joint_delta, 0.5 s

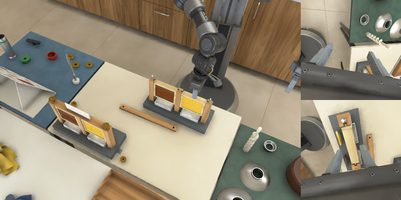R joints 92 -6 -123 45 -67 24 -113, 645 -76 240, 0 0 -100, 98 -21 0, 44. L joints 83 56 -95 115 -68 -18 33, 501 335 250, 26 -10 -96, 89 -35 28, 86. Torso joints 910. Base. Camera 1404 -72 1210, -55 -17 -82, -28 96 -1

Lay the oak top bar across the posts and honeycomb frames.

R491485479458503527481500 L500488499482498506495500 B539499462
